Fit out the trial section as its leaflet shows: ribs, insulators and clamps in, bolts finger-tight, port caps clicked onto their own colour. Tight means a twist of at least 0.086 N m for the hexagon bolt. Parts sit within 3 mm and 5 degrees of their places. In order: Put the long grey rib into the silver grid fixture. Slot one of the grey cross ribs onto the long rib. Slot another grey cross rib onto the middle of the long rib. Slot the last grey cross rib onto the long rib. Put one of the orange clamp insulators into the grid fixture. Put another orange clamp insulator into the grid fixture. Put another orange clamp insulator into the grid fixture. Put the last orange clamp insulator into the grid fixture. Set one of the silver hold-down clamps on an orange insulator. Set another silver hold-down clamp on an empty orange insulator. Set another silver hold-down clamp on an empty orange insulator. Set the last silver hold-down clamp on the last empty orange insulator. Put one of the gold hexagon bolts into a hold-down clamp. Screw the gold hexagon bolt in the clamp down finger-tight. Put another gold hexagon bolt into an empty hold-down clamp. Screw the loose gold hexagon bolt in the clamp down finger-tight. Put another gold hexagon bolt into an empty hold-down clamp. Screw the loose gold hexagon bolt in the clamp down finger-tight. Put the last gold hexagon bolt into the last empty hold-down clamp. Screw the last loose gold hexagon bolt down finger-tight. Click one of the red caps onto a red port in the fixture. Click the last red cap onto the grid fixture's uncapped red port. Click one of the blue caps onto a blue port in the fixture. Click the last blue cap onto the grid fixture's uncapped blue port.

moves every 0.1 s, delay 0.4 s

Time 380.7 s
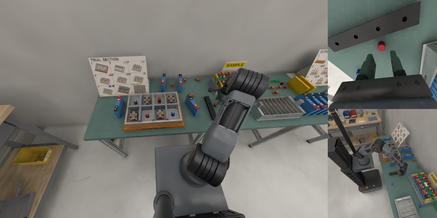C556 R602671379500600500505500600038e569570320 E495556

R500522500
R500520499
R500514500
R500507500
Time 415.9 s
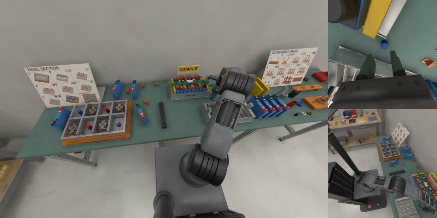C556 R597669395500600500570501571038e566578327 E495556

R499508500
R499516499
R500522499
R500522500
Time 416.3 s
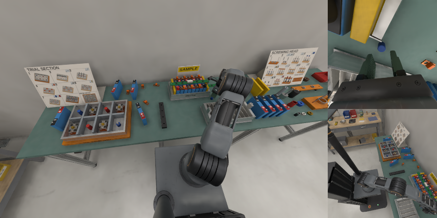C556 R599671396500600500570500571038e567581328 E495556

R500519500500501500500
R500514500
R500507500
R500502500
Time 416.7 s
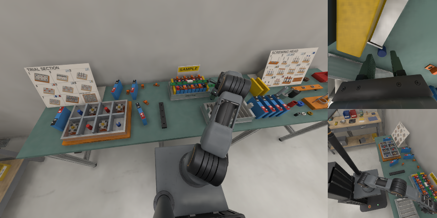C556 R598678396500600500570500571038e568584329 E495556

hold
R500500500500500500462
hold
hold
